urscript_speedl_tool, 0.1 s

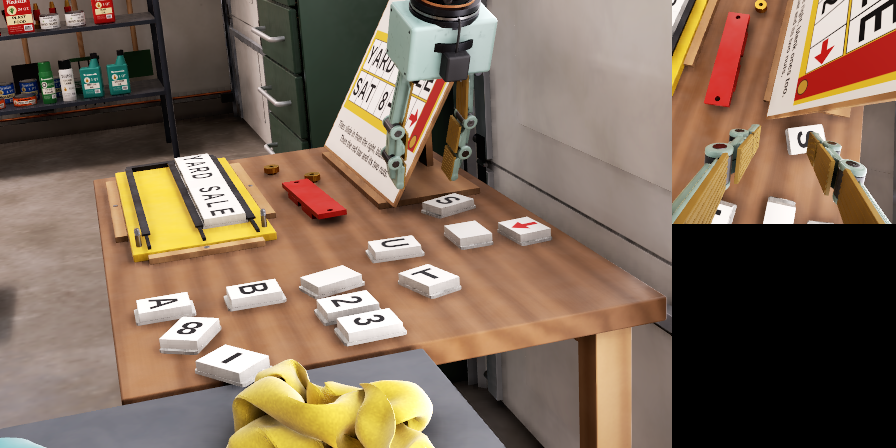R 94 377 1420, -13 93 34, 95 2 31, 69. Camera 456, -3 30 95, 100 9 0

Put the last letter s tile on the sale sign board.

speedl(in_tool([-0.019, 0.100, -0.005, 0.23, 0.15, -0.51]), a=5)
rq_move(155)
